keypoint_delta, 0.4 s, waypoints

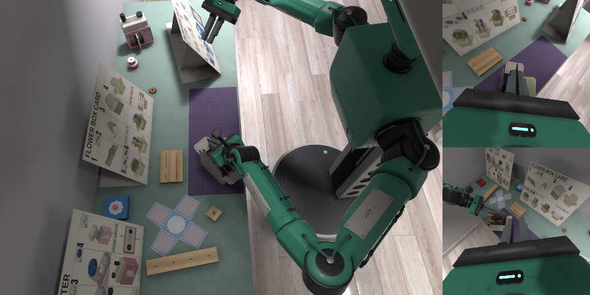R -60 739 769, -46 62 -63, -81 0 59, 13. L -50 980 513, -48 66 58, 76 -3 65, 3. Base. Camera 1989, -2 89 45, 100 2 0

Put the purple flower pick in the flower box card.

R500500500 L498508498496500496503500502 B500500500
